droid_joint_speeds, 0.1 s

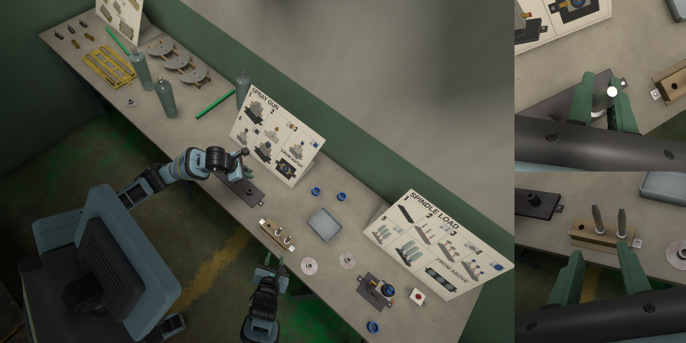R joints 88 33 -33 108 -122 80 7, 620 -137 187, 59 51 -62, 67 -74 3, 36. L joints 99 23 -33 83 -134 91 12, 710 197 187, 59 -23 -78, -36 -93 1, 15. Torso joints 335. Base. Camera 430 -188 1190, 28 34 -90, 86 -51 7

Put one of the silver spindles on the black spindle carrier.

[-0.04, -0.28, -0.21, -0.64, -0.39, -0.36, -0.06, 0.67, -0.22, 0.29, 0.03, 0.09, -0.13, 0.07, 0.30, 1.00, 0.000, 0.000, 0.000, 0.00]
